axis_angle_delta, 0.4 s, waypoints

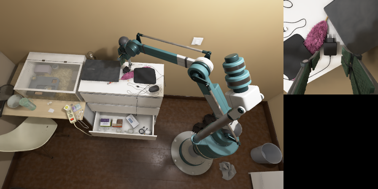R 601 870 1084, 0 0 -100, 56 83 0, 74. Camera -350 680 2437, 43 2 -90, 7 -100 1

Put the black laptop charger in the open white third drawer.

position: -0.1 0.1 -6.5; rotation: -0.47 -0.16 0.87 1.0; gripper: 6.7
